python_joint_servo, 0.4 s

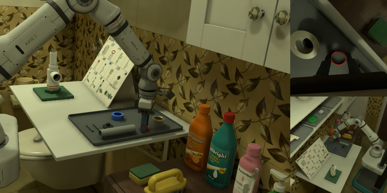R joints -9 42 95 0 43 40, 627 92 20, 0 0 -100, -51 -86 0, 39. Torso joints 549. Base. Camera 159 -966 525, 38 87 -31, 93 -37 9
arm.servo_j([-0.160, 0.729, 1.660, 0.002, 0.757, 0.697])
arm.gripper.move(0.039)
torso.move(0.549)
base.move(0.000, 0.000, 0.000)

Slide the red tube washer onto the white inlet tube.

arm.servo_j([-0.208, 0.608, 1.673, 0.002, 0.864, 0.745])
arm.gripper.move(0.029)
